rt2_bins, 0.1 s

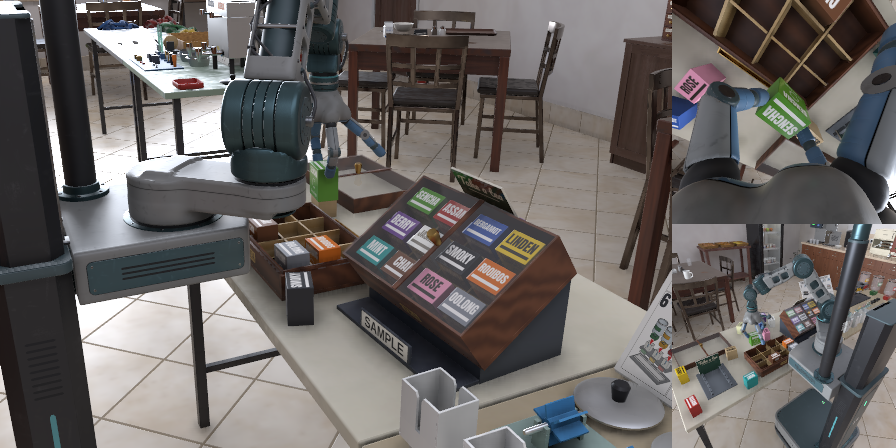R 427 229 165, 0 0 -100, 12 99 0, 59, tips 0 -39 157, 126 0 136, 0 39 157, -126 0 136. Base. Camera -166 -1065 594, 40 84 -37, 90 -43 1

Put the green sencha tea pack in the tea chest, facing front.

0 121 135 127 128 128 136 185 128 128 128 128 128 128 128 128 128 128 128 128 128 128 128
